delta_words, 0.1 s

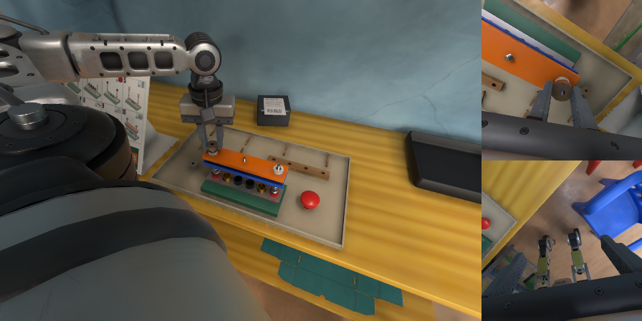R 337 174 57, 0 100 0, 60 0 -80, 110. L -70 351 417, 0 100 0, -100 0 9, 27. Base. Head 53 45. Camera 506, 0 70 71, 100 0 0

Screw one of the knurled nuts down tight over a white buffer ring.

R right 0 L down 2 near 1 cw 26 close 10 B500500500
